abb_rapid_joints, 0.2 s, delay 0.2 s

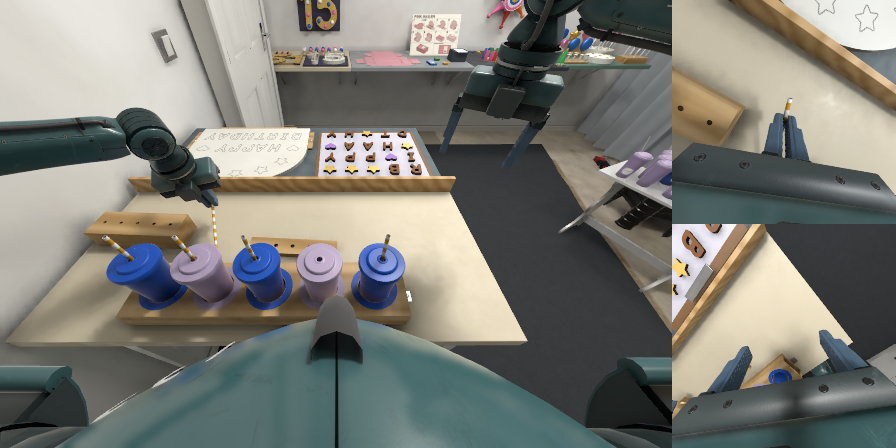R joints 119 48 -103 94 -70 96 -105, 470 -248 1084, 1 1 -100, -50 -87 -1, 94. L joints 109 58 -118 105 82 -65 65, 511 305 929, 30 3 -95, 28 -96 6, 6. Torso joints 370. Base. Head 0 48. Camera 108 0 1296, 67 0 -74, 0 -100 0
T_ROB_R: MoveAbsJ [119.0,48.1,-103.4,94.3,-70.4,96.5,-104.8], vmax, fine, tool0;
T_ROB_R: g_MoveTo 94.3;
T_ROB_L: MoveAbsJ [109.2,58.4,-118.0,104.7,82.3,-65.3,64.6], vmax, fine, tool0;
T_ROB_L: g_MoveTo 5.6;
Set_torso [369.9];
Set_base [0.0,0.0,0.0];
Set_head [0.1,48.1];

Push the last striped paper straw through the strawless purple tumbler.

T_ROB_L: MoveAbsJ [109.1,59.5,-117.0,107.5,77.6,-61.1,54.2], vmax, fine, tool0;
T_ROB_L: g_MoveTo 7.6;
Set_base [0.1,0.0,0.0];
Set_head [0.2,48.0];
